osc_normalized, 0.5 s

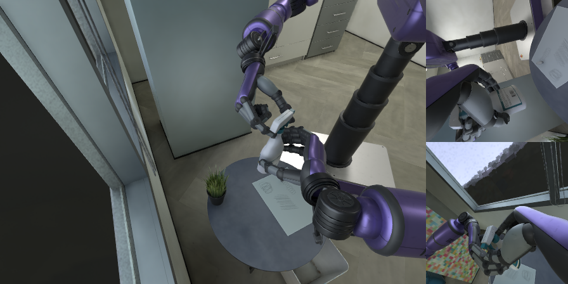R 414 502 909, -80 41 -43, 51 85 -14, 34, tips 26 42 218, 26 128 220, 11 76 130, -18 71 115, -38 68 104. L 399 531 783, 76 -46 -46, 51 86 0, 93, tips 27 -23 218, 37 -141 220, 8 -144 220, -22 -134 212, -48 -140 191. Camera 438 1057 1413, 24 -61 -75, -94 -33 -4

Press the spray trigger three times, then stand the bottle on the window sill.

[0.010, 0.017, 0.001, 0.000, 0.000, 0.000, 0.89, 0.017, 0.184, -0.063, 0.024, -0.182, -0.053, 0.001, 0.001, -0.056, 0.001, 0.000, -0.046, 0.006, 0.008, -0.040, 0.000, 0.000, 0.000, 0.000, 0.000, 0.000, 0.07, 0.000, 0.000, 0.000, 0.000, 0.000, 0.000, -0.003, 0.001, -0.006, 0.000, 0.001, 0.000, 0.000, 0.000, 0.000]
